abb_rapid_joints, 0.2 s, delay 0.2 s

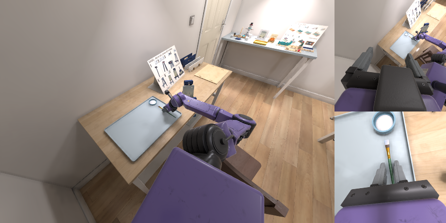R joints 127 130 44 114 43 60 -9, 394 -560 25, 57 -10 -82, -18 -98 0, 24. L joints 165 -11 -25 16 122 -139 13, 399 41 789, 44 -61 -65, -89 -39 -23, 94. Torso joints 736. Base. Head -60 48. Camera 90 -68 650, 33 -57 -75, -86 -50 0
T_ROB_R: MoveAbsJ [127.0,129.9,44.2,114.5,42.9,59.8,-9.2], vmax, fine, tool0;
T_ROB_R: g_MoveTo 24.2;
T_ROB_L: MoveAbsJ [165.2,-10.7,-25.1,15.6,122.3,-139.0,13.5], vmax, fine, tool0;
T_ROB_L: g_MoveTo 94.0;
Set_torso [735.8];
Set_base [0.0,0.0,0.0];
Set_head [-59.8,48.3];

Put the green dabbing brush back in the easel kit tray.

T_ROB_R: MoveAbsJ [125.4,129.4,48.7,117.5,43.2,63.8,-9.0], vmax, fine, tool0;
T_ROB_R: g_MoveTo 24.0;
T_ROB_L: MoveAbsJ [165.5,-10.9,-25.2,16.2,122.2,-138.9,13.1], vmax, fine, tool0;
